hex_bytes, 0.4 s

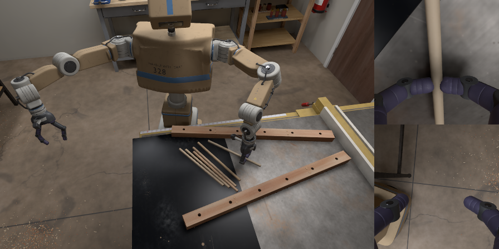R -621 842 661, 14 96 -26, -97 9 -21, 65, tips 0 -41 146, 0 41 147. L 266 981 631, 7 100 -5, 57 0 82, 4, tips 0 11 128, 0 -10 129. Base. Camera 987, -1 75 66, 100 2 0

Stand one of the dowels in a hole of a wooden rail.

8008008008008008007A58008008008008008006F281F5F188A8666EBFFF800800800800800800800800800
